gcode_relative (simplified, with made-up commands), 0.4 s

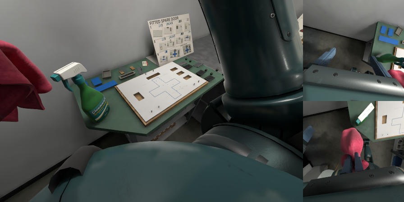R 326 93 388, 0 -1 -100, 17 -99 1, 8. L 397 302 309, 46 7 -88, 14 -99 -1, 105. Base. Head -31 49. Camera 96 -40 417, 56 -34 -76, -52 -86 0

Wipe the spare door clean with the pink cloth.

T1 G91 G1 X0.0 Y0.0 Z0.0 A0.0 B0.0 C0.0 S4.2
M100 (base) -4.5 -58.2 2.3
